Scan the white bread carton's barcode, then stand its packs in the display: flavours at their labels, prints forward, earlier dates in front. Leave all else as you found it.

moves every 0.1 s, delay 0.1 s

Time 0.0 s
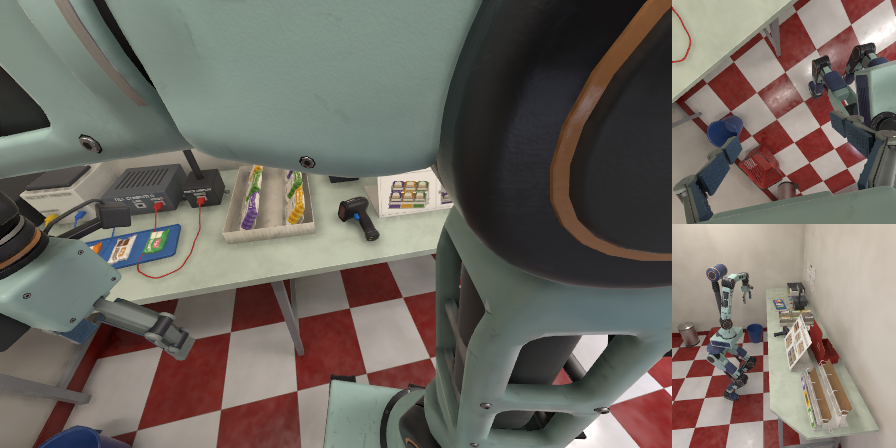C545 R430582277501600499599499486138e516505269

hold
R500498500
R500494500e500494500
R500489500e500488500
R500484500e500483500
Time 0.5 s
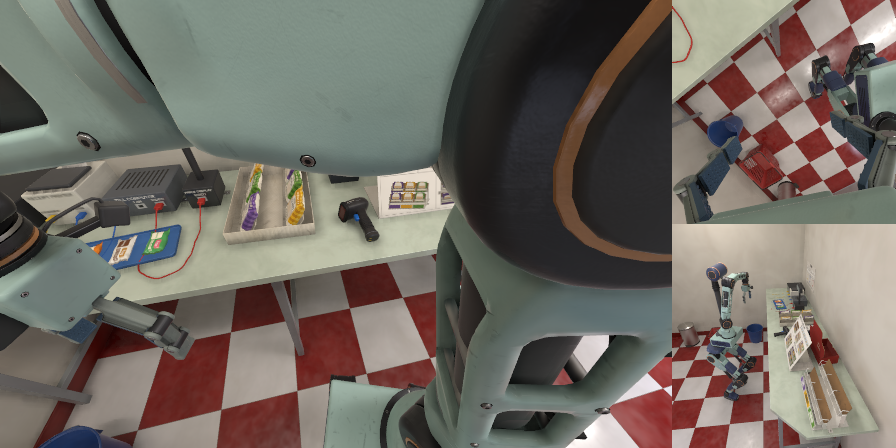C545 R430582277501600499599499486138e516506268

R500480500e500481500
R500475500e500480500
R500475500e500480500
R500478500e500480500
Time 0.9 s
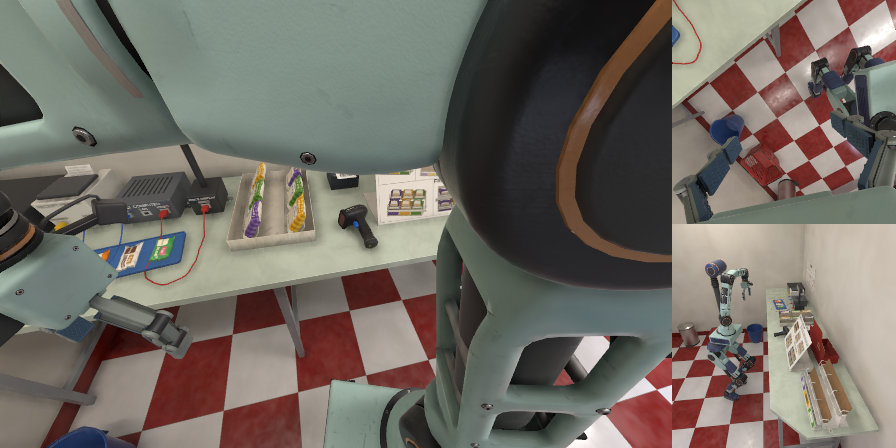C545 R430581277501600499599499486138e516506268

R500481500e500480500
R500482500e500480500
R500481500e500480500
R500479500e500480500
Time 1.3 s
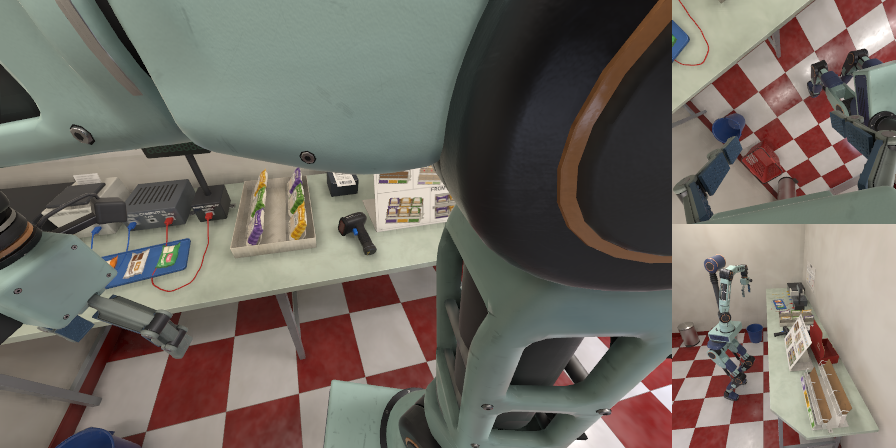C545 R430581277501600499599499486138e516506268

R500479500e500480500
R500481500e500480500
R500481500e500480500
R500482500e500480500
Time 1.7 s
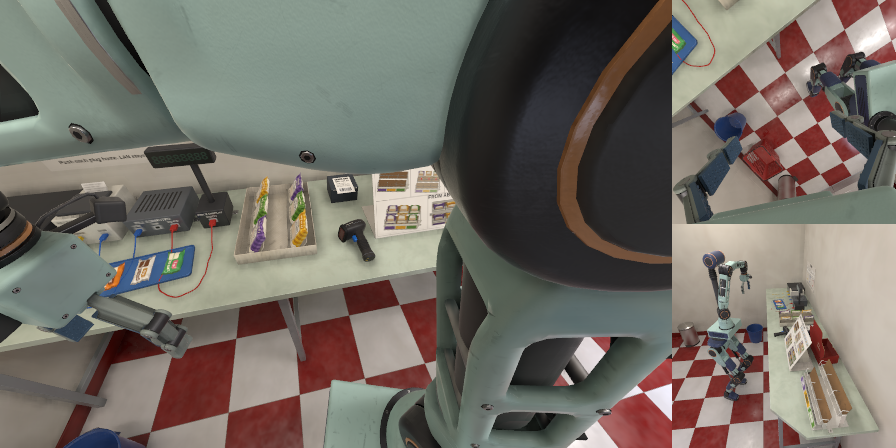C545 R430581277501600499599499486138e516506268

R500479500e500480500
R500481500e500480500
R500480500e500480500
R500480500e500480500
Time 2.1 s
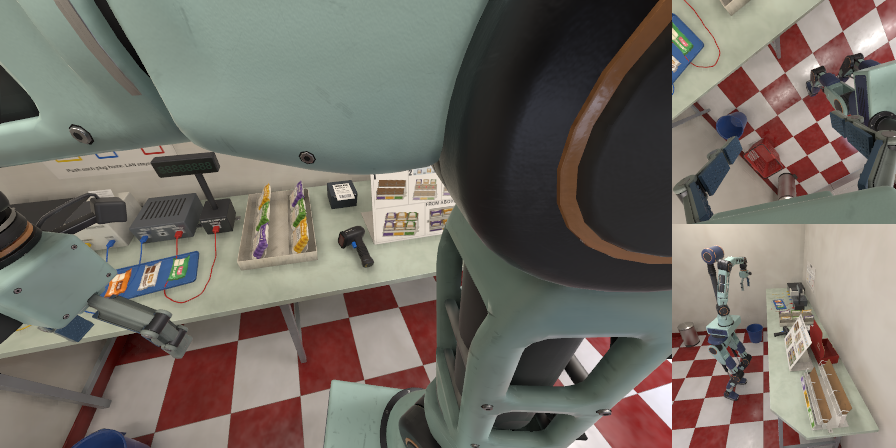C545 R430581277501600499599499486138e516506268

R500480500e500480500
R500481500e500480500
R500481500e500480500
R500484500e500480501
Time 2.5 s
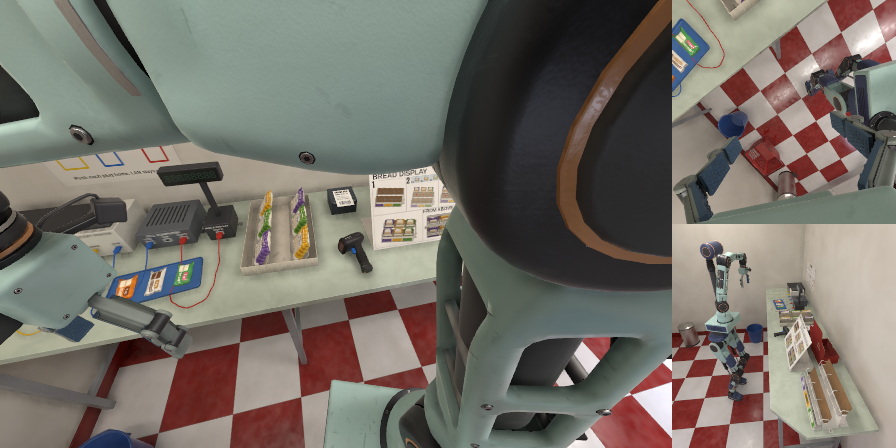C545 R430581277501600499599499486138e516506268

R500489500e500483501
R500495500
hold
hold
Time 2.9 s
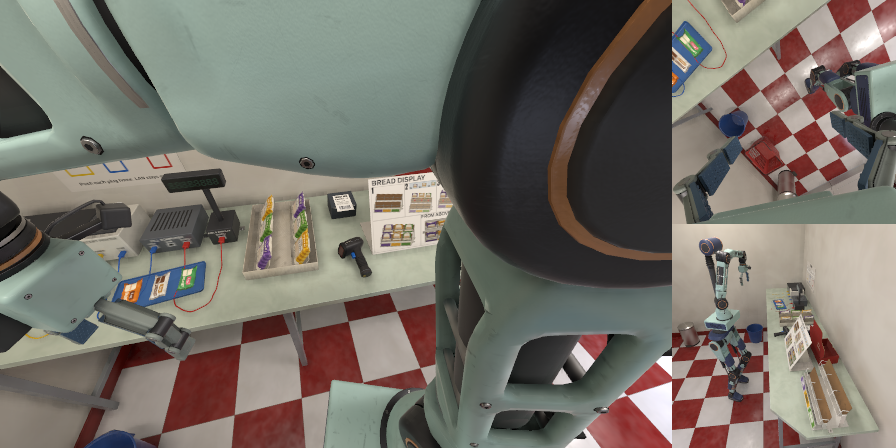C545 R430583277501600499599499486138e516505269

hold
hold
hold
B505501505
B516504516
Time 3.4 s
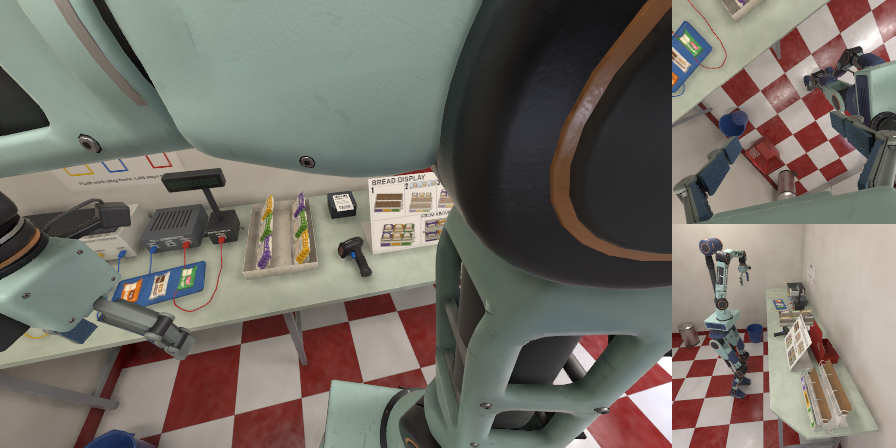C545 R430582277501600499599499486138e516505269

B530509529
B542513541
B551516550
B556518556
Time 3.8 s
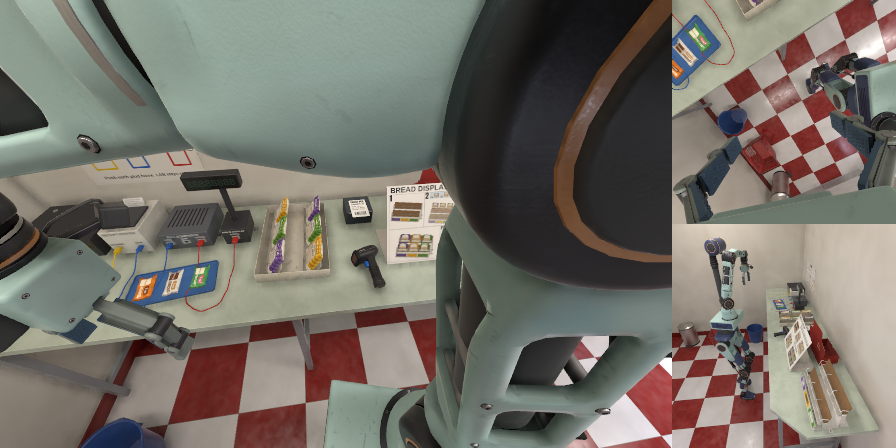C545 R430582277501600499599499486138e517505266

B557518557
B555517555
B548515548
B538512538
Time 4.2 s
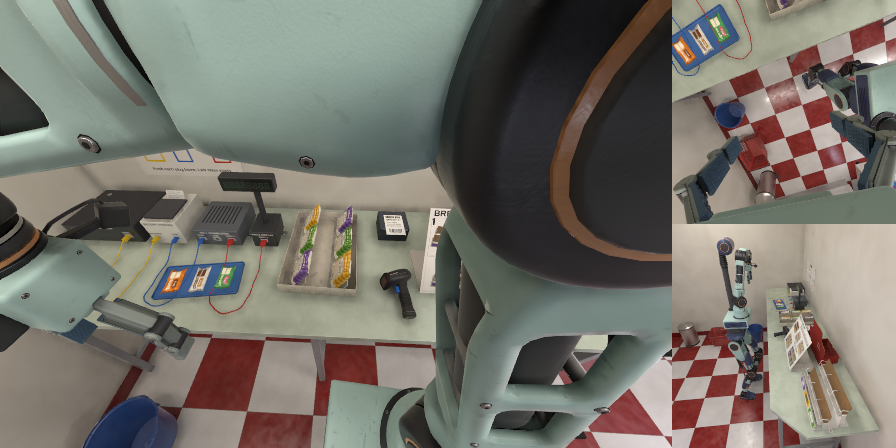C545 R430582277501600499599499486138e517505266

B525508526
B511503512
hold
hold
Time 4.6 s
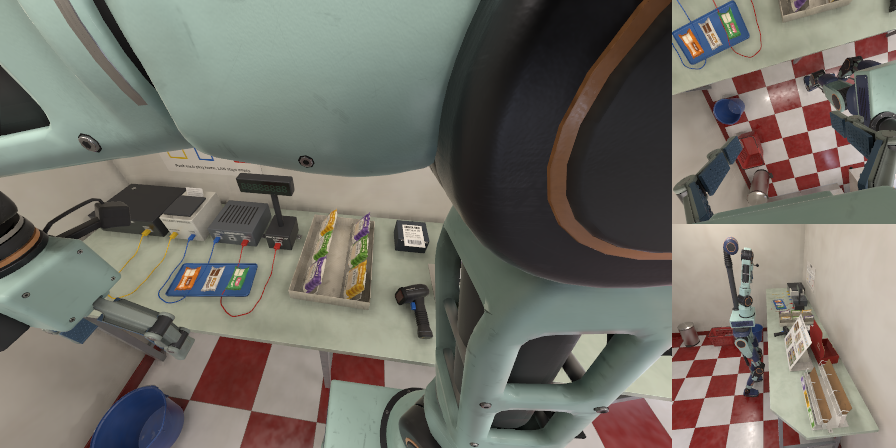C545 R430582277501600498599499486138e516505268

hold
hold
hold
hold
R504503506500504500500
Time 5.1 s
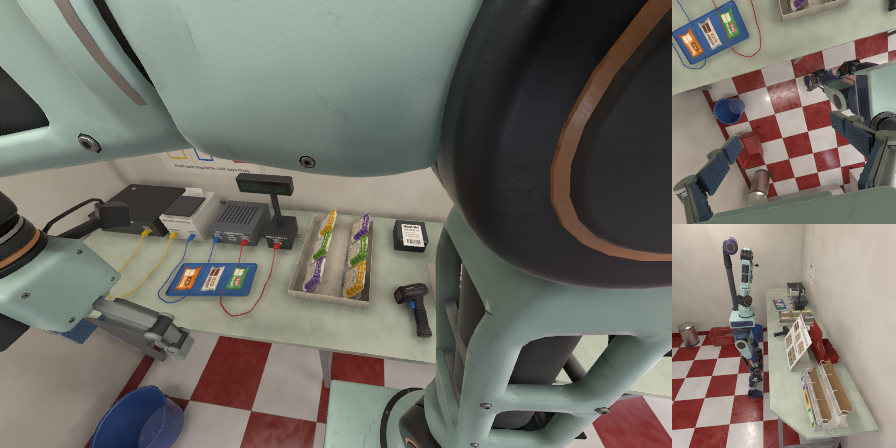C545 R430582277501600499599499486138e516505269

R510507514500509500500
R518512526499516500500
R525517535499521500500
R531521544499526500500
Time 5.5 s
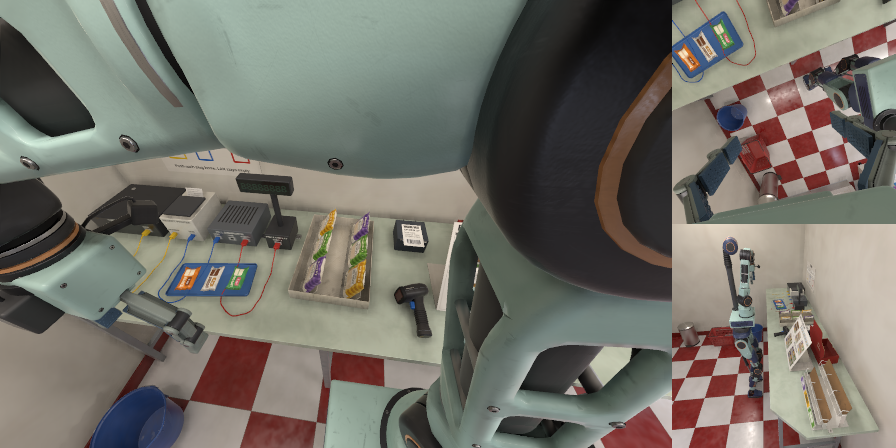C545 R434585283501600498596499473138e519504267

R534523548499530500500
R536524550498532500500
R536525550499531500500
R537526550499532500500
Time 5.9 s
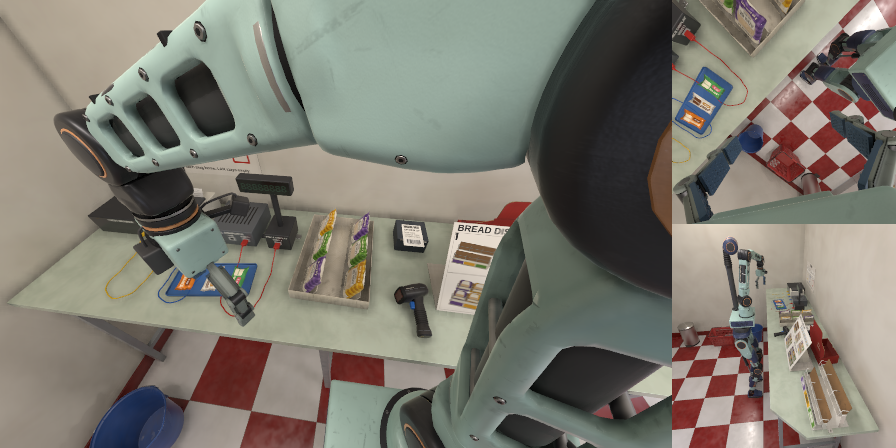C545 R448595303499600495576498435138e523503265

R538525547499532500500
R542525543499532500500
R545524539499533500500
R548524533499534499500
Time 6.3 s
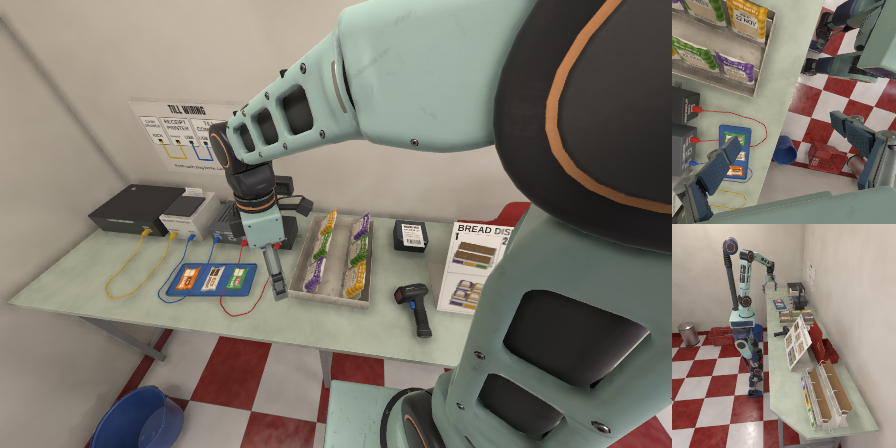C545 R465606323496600494536496407138e526504270

R550525528500533499490
R551524522500533500500
R554523517501534501481
R555522511501533501500
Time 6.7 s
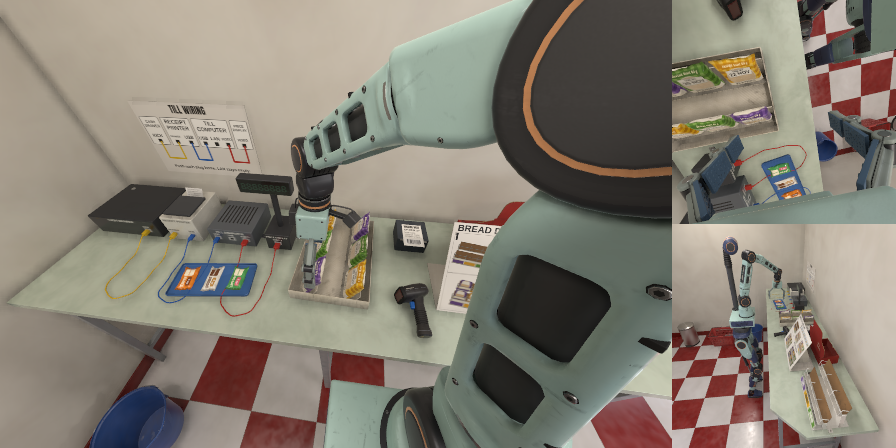C545 R487617336492600495485493401130e529504273

R557521505501532501489
R560521500501533501500
R562520496500532501486
R562520492500531500500
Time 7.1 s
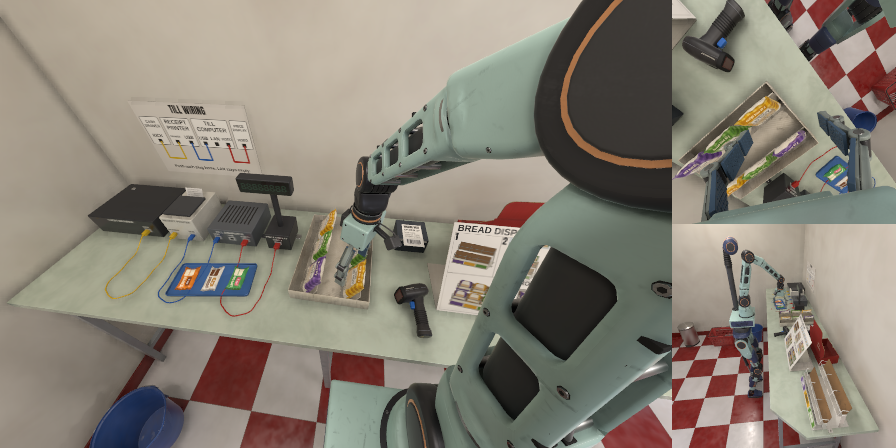C545 R513627339488599500439493421109e533504270

R563520490500532500487
R562519488500531500500
R562519488500531500487
R559519489500531500500
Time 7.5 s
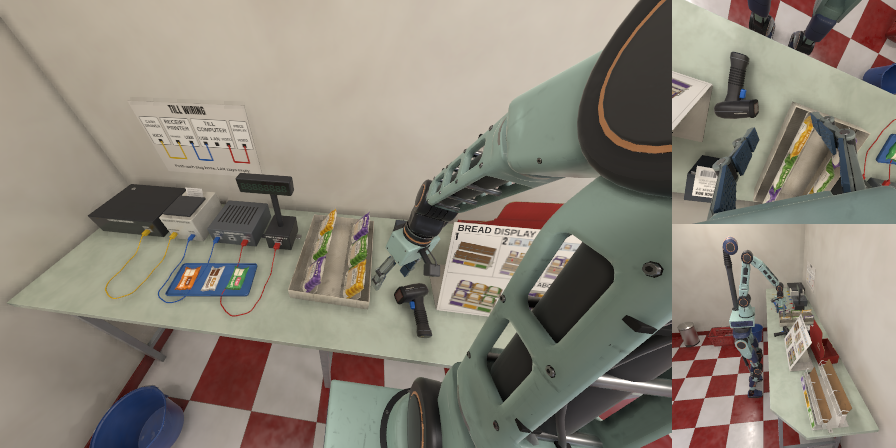C545 R540636334487599506410491458090e538504270

R554519491500530500494
R541524493500522500500
R526529497500512500500
R512527500500505499500e518510522
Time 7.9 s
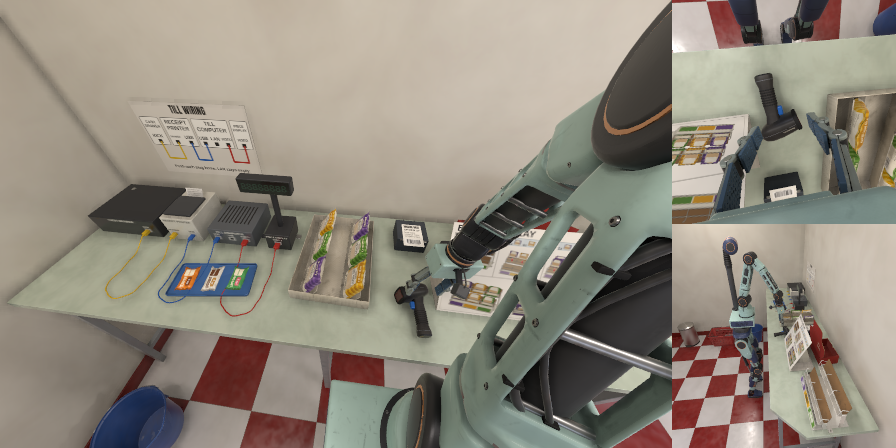C545 R563645330489599511401489499078e545506277

R503521502
R499511501
hold
hold
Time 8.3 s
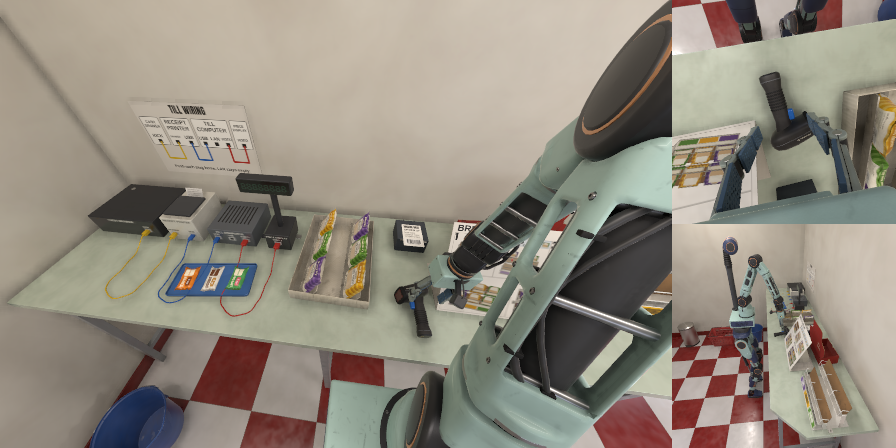C545 R566654330490599511401490504078e551509284

hold
R499507500
R498515499500499500500
R497523500
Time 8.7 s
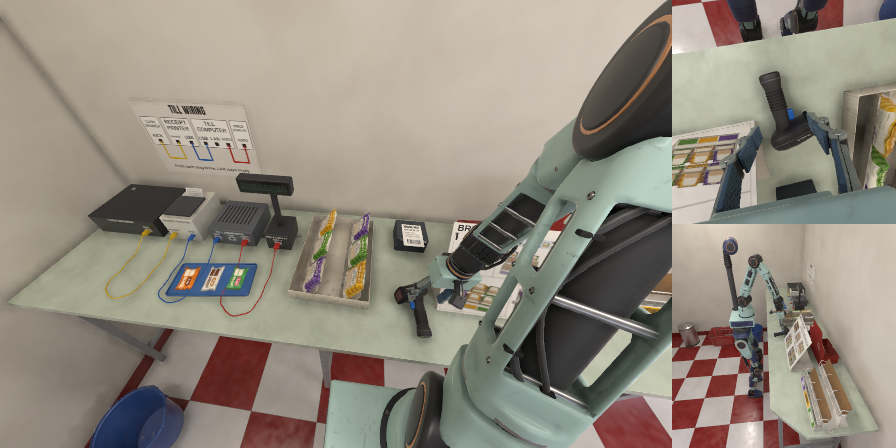C545 R566655331490599512401490503078e552510285

R497528501
R497529502
R497527503
R497524502
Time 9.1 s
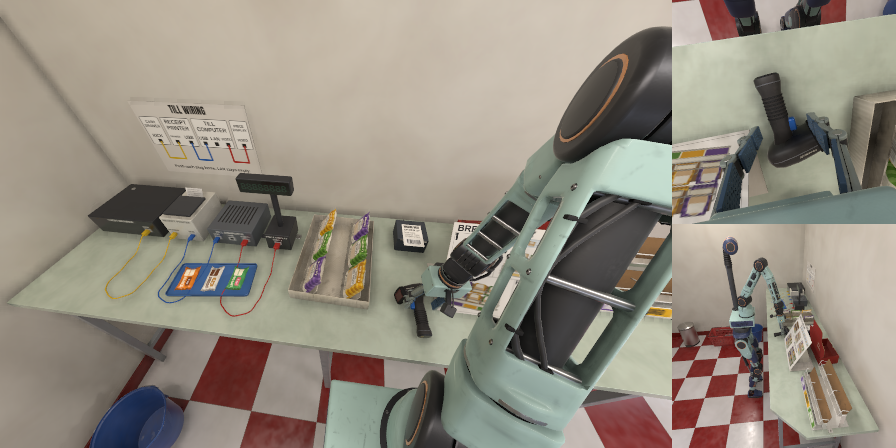C545 R564667331490599511401490502078e558516294

R498518502
R499509501
hold
hold
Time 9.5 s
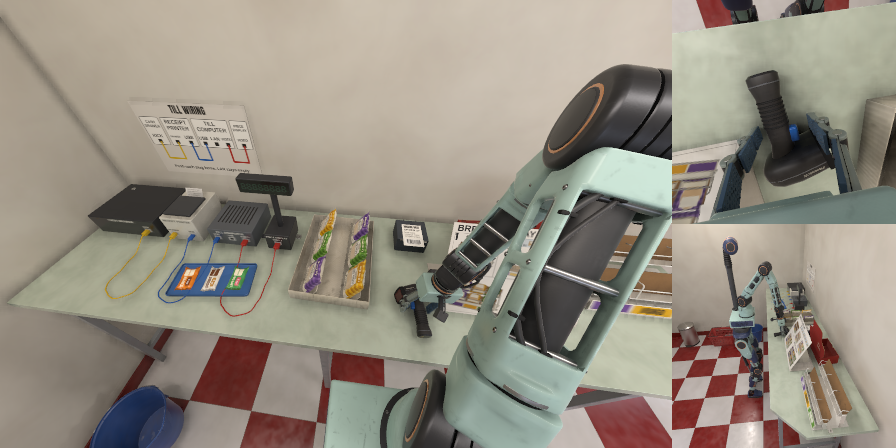C545 R564675332490599511401490502078e564521300

R500500500500500500460
R500500500500500500460
R500500500500500500460
R500500500500500500464
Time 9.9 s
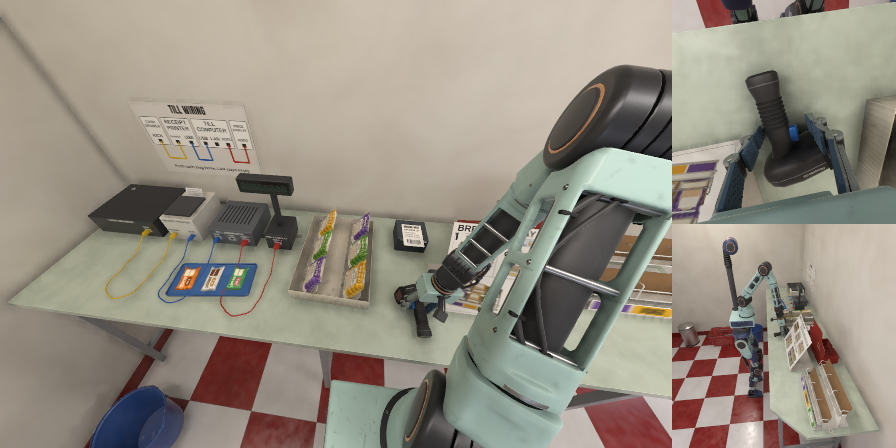C545 R564675332490599511401490502067e564521300

hold
hold
hold
hold
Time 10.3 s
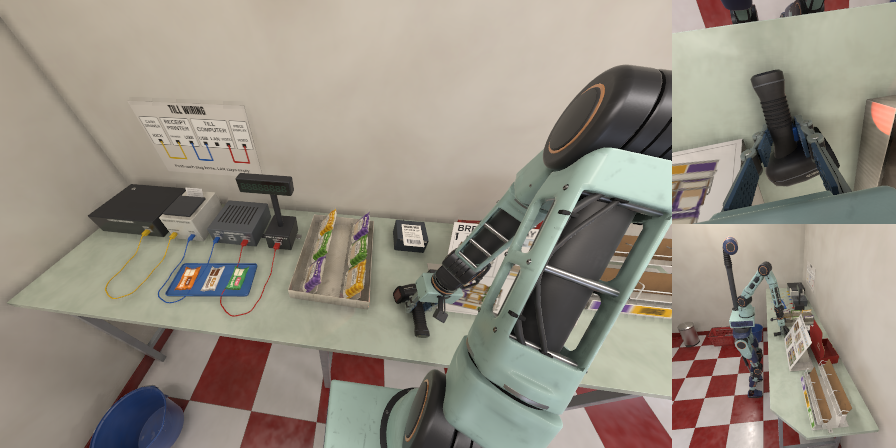C545 R564675332490599511401490502038e564521300

R500492500
R500482499500500501490
R500470499
R501461500500498500500
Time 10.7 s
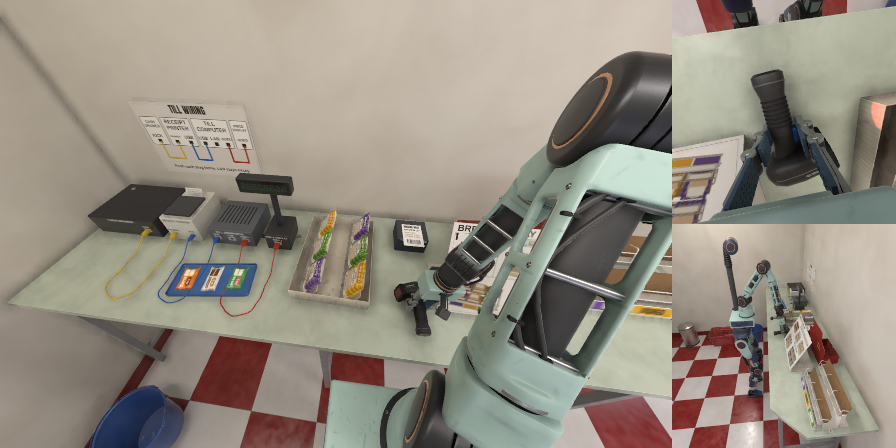C545 R564669331490599511401489502038e561519297

R501453501500489498500
R500448501500479495500
R497443505500472494500
R492440511500469493500
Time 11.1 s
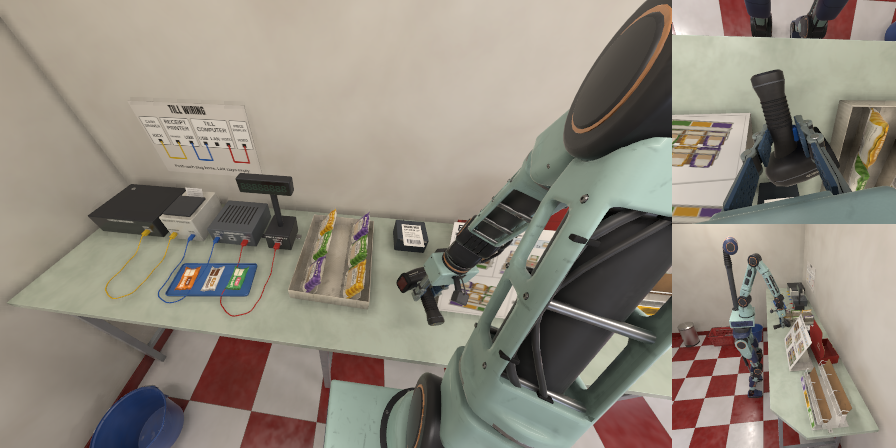C545 R563649332492599510402494481038e548508283

R483453523502467493500
R473471536503467494500
R465487547504467495500
R459496552505469495500e500506525
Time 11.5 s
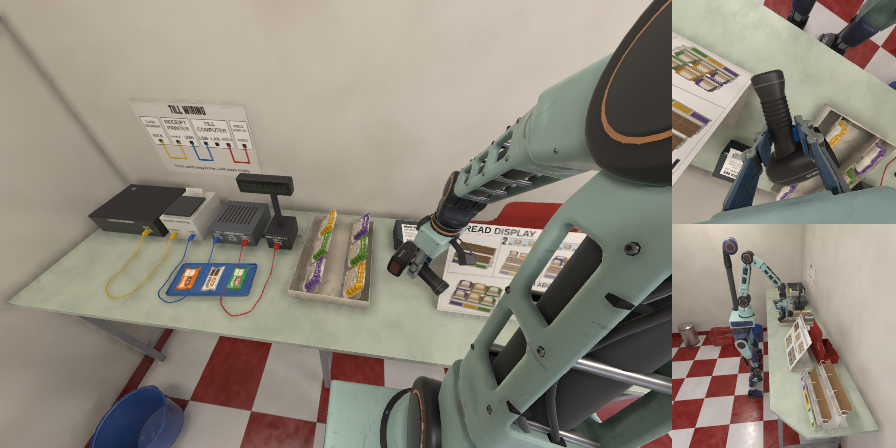C545 R555631343498599510422504437038e539504271

R454500551505471496500e499508528
R451499548505471496500
R447499540506473497500
R443499533506473498500
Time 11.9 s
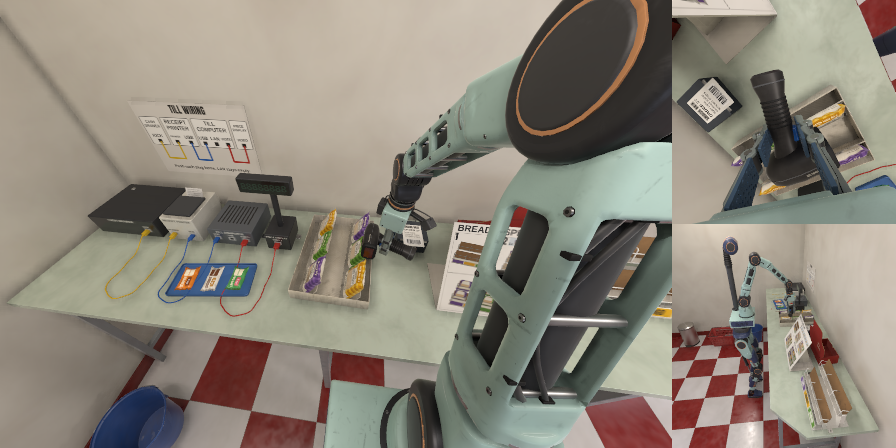C545 R535631365499599515457513410038e538507283

R443500524507471500500
R442500517508468503500
R438499510508467505500
R434498506508469505500
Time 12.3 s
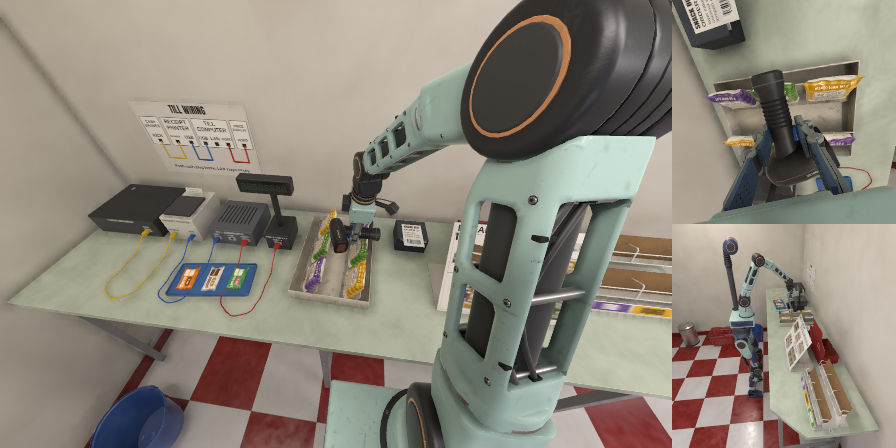C545 R509631374491597523501523403038e535510290

R431499504508470504500e499507514
R430499502507470504500
R432499502506471504500
R431499502507471504500
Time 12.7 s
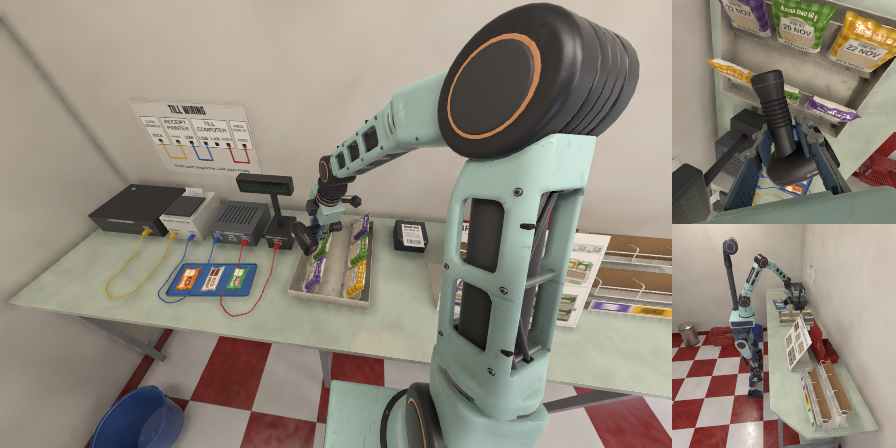C545 R480631376475594525542533416038e533513296

R431500502507470504500
R432499501507471504500
R432499502507471504500
R434499502507471504500e491531534
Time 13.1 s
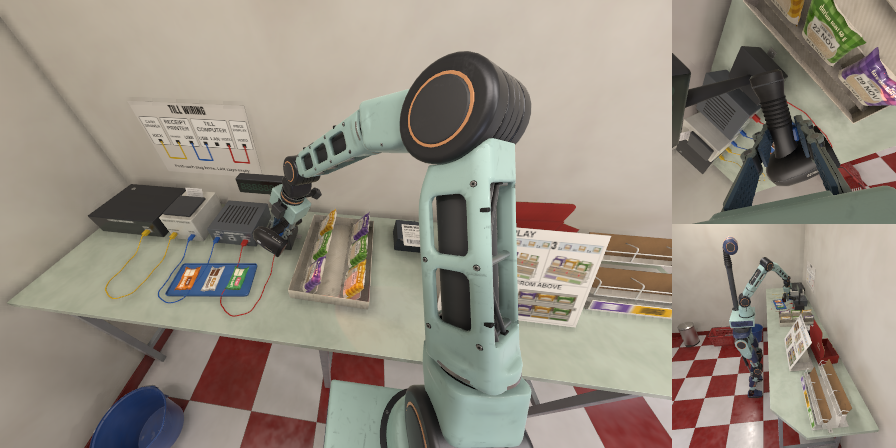C545 R449631377461590519572543445038e529521308

R444502501507471504500e494534534
R454507502506471505500e495537533
R465520501504474505500e497542533
R474533500502479505500e498546531
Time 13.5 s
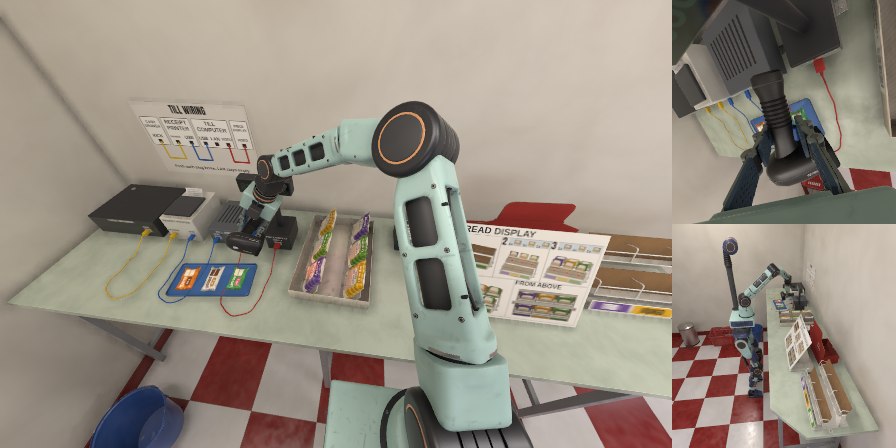C545 R426633378451587508585550485038e525535322

R486532500501485505500e501538523
R496523500501490504500e504526515
R501511500501495502500e504512507
Re501503502
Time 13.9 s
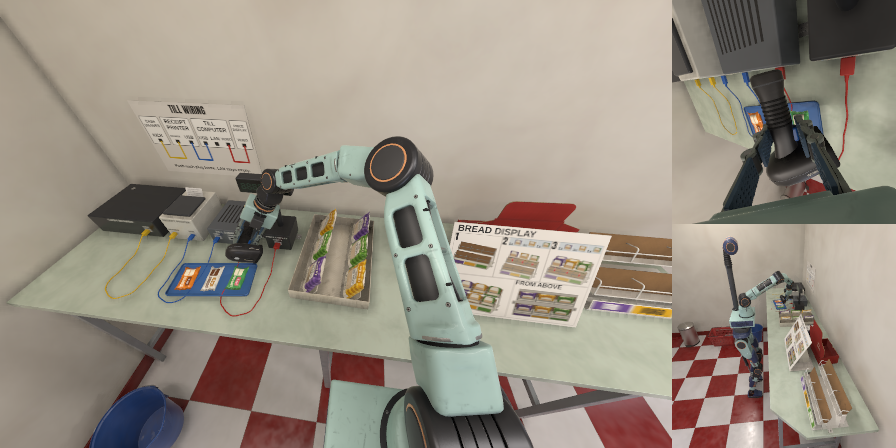C545 R421645378445584499584555504038e524551332

hold
hold
hold
hold
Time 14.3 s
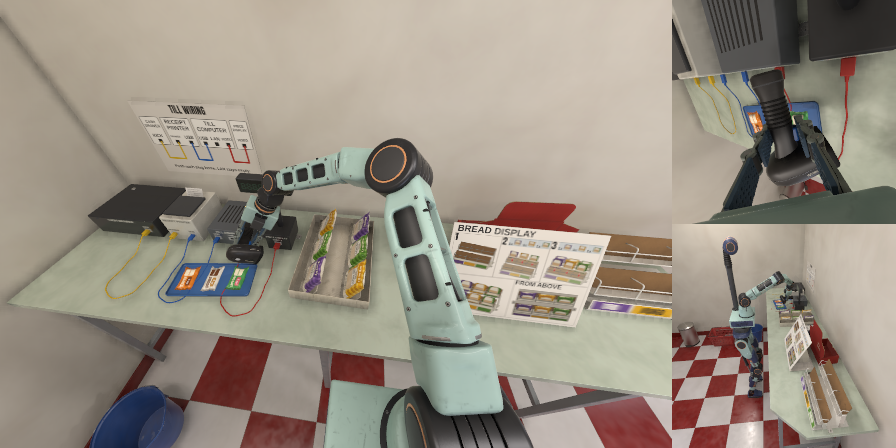C545 R421645378445584498584555504038e525552333

R501499499
hold
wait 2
R500492500499504499500
R502482500499508498500
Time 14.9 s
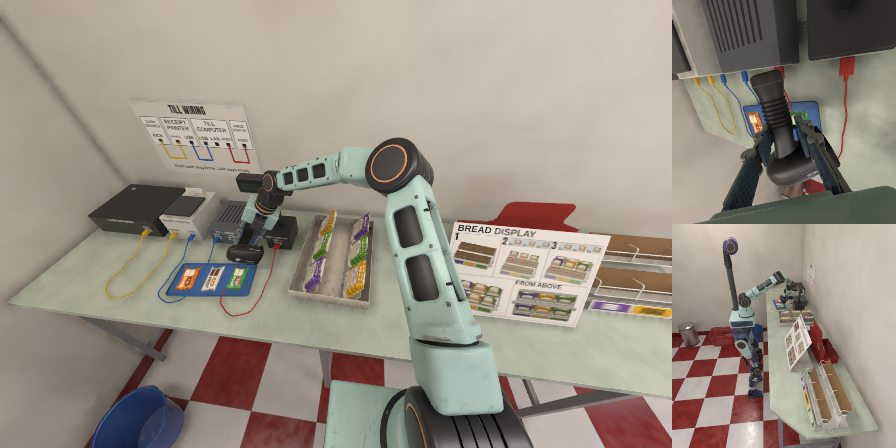C545 R421645378445584498584555504038e525552332

R509470500499513497500
R518464501498518496500
R528472501496522496500
R537486500494526496500
